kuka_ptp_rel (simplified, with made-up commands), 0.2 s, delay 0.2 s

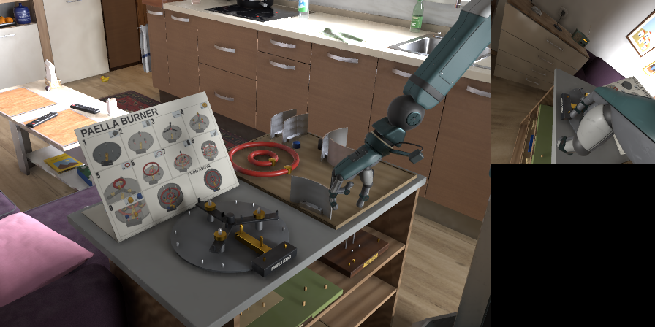R joints 34 22 123 -2 0, 493 -273 162, 0 0 -100, 83 -56 0, 27, tips 15 18 124, 15 76 125, 6 44 74. Torso joints 653. Base. Camera 1320 227 751, -63 -63 -46, -71 70 1

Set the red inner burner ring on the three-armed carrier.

GRIP(84.4)
SET_thumb({thumb_x -0.1, thumb_y -18.8, thumb_z -3.4})
SET_index({index_x 4.3, index_y 12.9, index_z -1.7})
SET_middle({middle_x 0.7, middle_y 47.7, middle_z 32.6})
